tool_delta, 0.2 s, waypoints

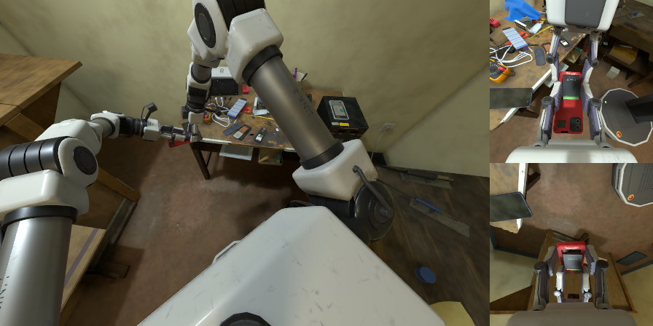R -226 530 485, -32 94 -13, 37 0 -93, 49. L -269 514 467, 78 56 28, 38 -7 -92, 33. Camera 739, 0 84 54, 100 0 0

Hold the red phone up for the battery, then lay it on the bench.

R500500500500500500490 L498499502500500499468
